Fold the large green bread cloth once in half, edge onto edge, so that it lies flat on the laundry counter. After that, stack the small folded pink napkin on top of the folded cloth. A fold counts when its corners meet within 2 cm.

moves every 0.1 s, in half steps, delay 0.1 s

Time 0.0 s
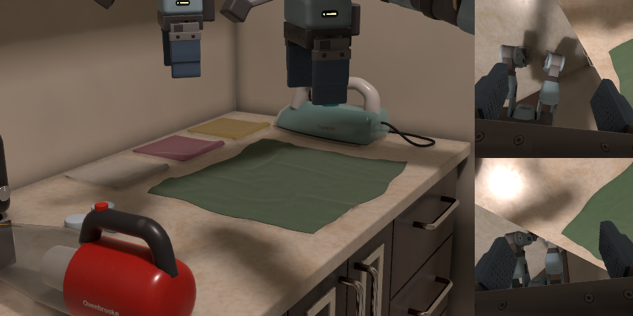C518 R480545496500600500480500598094e549512567 L523545454500600500481500598094e570518368

hold
L500498500
L500496500
R500502500e499496503 L500492500e500492500
Re499492503 L500488500e500486500
Re499490503 L500484500e500482500
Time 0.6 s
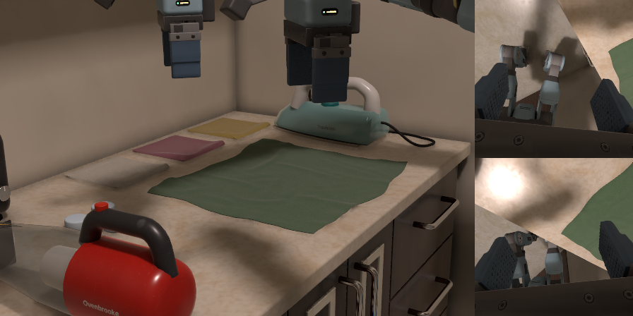C518 R480545496500600500480500598094e549511567 L522544454500600500481500598094e570517368

Re499488503 L500480500e500480500
Re498486504 L500476500e500476500
Re498484504 L500472500e500472500
Re498482504 L500470500e500470500
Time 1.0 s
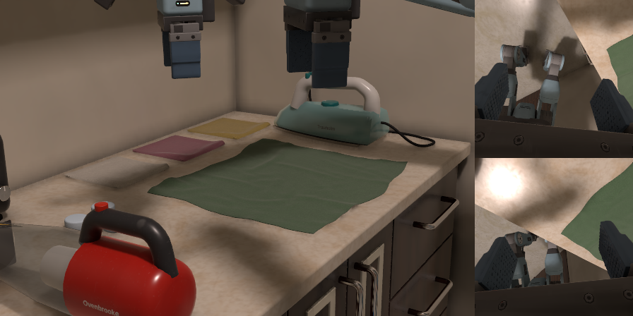C518 R480545496500600500480500598094e549508568 L522539454500600500481500598094e570511368

Re498482504 L500468500e500466500
Re498480504 L500464500e500464500
Re498478504 L500460500e500462500
Re498478504 L500460500e500460500
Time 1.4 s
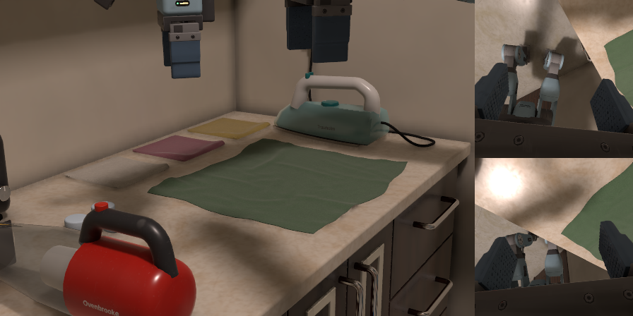C518 R480545496500600500481500598094e549504569 L522531454500600500481500598094e570503368

Re498478504 L500460500e500460500
R500502500e498478504 L500458500e500458500
Re497476502 L500456500e500456500
Re498474501 L500456500e500456500
